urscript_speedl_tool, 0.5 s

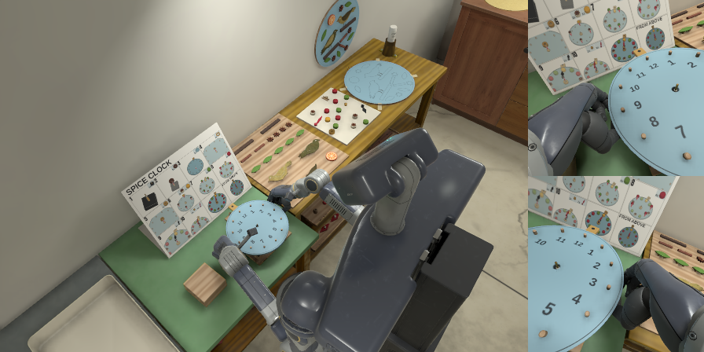R -38 1261 857, -24 93 -26, -73 0 68, 0, tips 17 41 106, 19 50 107, 7 45 64, -10 42 57, -22 42 52. L -180 1263 703, 25 93 26, 73 -1 -68, 0, tips 17 -41 106, 20 -50 108, 7 -45 65, -10 -42 58, -21 -42 52. Base. Camera 1296, -5 77 63, 100 7 0

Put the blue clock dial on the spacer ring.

speedl(in_tool([-0.015, 0.000, 0.038, 0.00, 0.00, 0.00]), a=5) # right
rq_move(254) # right
set_thumb([0.000, 0.000, 0.000]) # right
set_index([0.000, 0.000, 0.000]) # right
set_middle([0.000, 0.000, 0.000]) # right
set_ring([0.000, 0.000, 0.000]) # right
set_little([0.000, 0.000, 0.000]) # right
speedl(in_tool([-0.014, -0.001, 0.039, 0.00, 0.00, 0.00]), a=5) # left
rq_move(255) # left
set_thumb([0.000, 0.000, 0.000]) # left
set_index([0.000, 0.000, 0.000]) # left
set_middle([0.000, 0.000, 0.000]) # left
set_ring([0.000, 0.000, 0.000]) # left
set_little([0.000, 0.000, 0.000]) # left
set_base([0.000, 0.000, 0.000])
